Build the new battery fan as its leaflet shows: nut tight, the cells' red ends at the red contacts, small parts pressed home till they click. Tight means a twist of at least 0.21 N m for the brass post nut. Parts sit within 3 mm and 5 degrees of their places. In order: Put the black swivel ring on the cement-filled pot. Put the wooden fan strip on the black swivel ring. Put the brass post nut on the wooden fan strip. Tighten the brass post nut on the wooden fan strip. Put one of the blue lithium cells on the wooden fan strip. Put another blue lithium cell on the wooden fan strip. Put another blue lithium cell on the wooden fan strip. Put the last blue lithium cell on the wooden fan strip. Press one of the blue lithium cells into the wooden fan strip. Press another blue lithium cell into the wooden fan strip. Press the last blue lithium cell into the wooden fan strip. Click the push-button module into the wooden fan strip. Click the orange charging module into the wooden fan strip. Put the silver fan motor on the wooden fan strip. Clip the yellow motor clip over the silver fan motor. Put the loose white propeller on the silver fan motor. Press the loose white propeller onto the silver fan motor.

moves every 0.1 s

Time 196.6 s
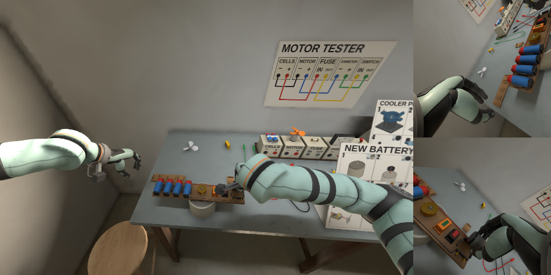C540 R526605317500600500510500600021t513523604i518556605m504557605e596581287 L437603331500600500451500413022t513478604i517444606m504444605e372541262

R501502499
R500507498
R500511498
R501513498500500501500e500518491
R502510498
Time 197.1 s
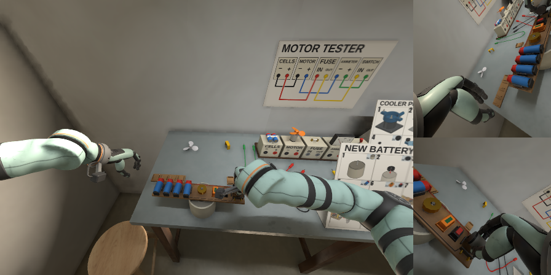C540 R526610317499600500510500600021t513523604i518556605m504557605e595586285 L437603331500600500451500413022t513478604i517444606m504444605e372541262

R501505498
R501501499
hold
hold
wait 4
R500500499500501500500
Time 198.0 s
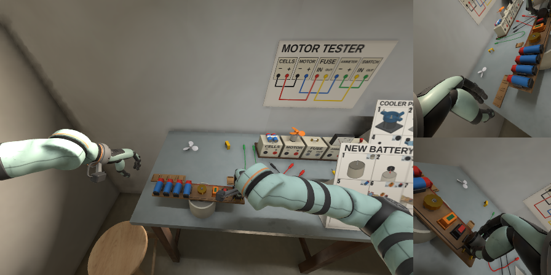C540 R526612317499600500510500600021t513523604i518556605m504557605e596588284 L437603331500600500451500413022t513478604i517444606m504444605e372541262

R500501499
R500502499
R501503499
R501502499
hold
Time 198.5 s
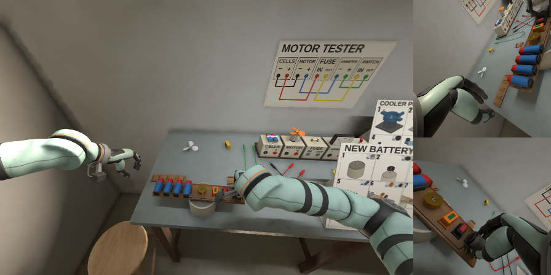C540 R526614317499600500511500599021t513523604i518556605m504557605e595589283 L437603331500600500451500413022t513478604i517444606m504444605e372541262

Rt503518494m500494498
hold
hold
R501499498
hold
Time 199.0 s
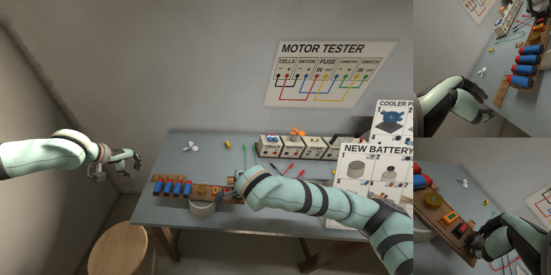C540 R526614317499600500511500599021t514523604i518556605m503557605e595589283 L437603331500600500451500413022t513478604i517444606m504444605e372541262

hold
hold
R502499499
hold
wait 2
Rt500517494
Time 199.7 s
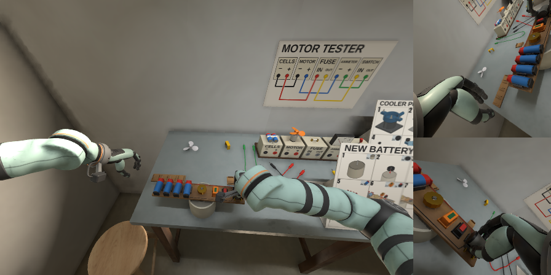C540 R526614317499600500511500599021t515523604i518557605m503556605e596589283 L437603331500600500451500413022t513478604i517444606m504444605e372541262

hold
hold
R501498498t500509498i499494498m500497499
Rt501500500i500500501m500499500
R501498499t500499500i500501500m500501500
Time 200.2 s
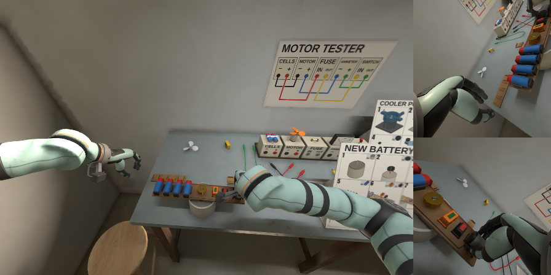C540 R526614317499600500511500599023t514522604i518557605m503557605e596589283 L437603331500600500451500413022t513478604i517444606m504444605e372541262

Rt500499500i500502500m500502500
Rt500499500i500502500m500503500
R500498499t500498500i500503500m500503500
R500494499t499492500i500508500m500509500
R501489499t499486500i500513500m500513500
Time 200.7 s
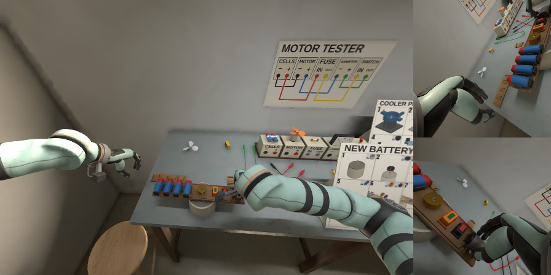C540 R526613317499600500511500599028t515520604i518560606m503560605e596588284 L437603331500600500451500413022t513478604i517444606m504444605e372541262

R502482503t499487500i500512500m500512500
R504478509500499500500t499491500
R507481523500497499500e500496502
R511487538500496500500
R514492549501495500500m500501500
